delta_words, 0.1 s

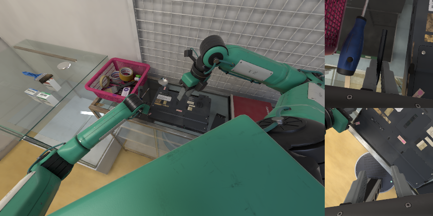R 96 404 354, -27 96 0, 78 22 59, 43. L -123 625 437, 2 88 47, 94 14 -31, 8. Camera 643, 0 81 58, 100 0 0

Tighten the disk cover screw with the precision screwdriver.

R right 0 L up 8 near 1 tipaway 1 close 8
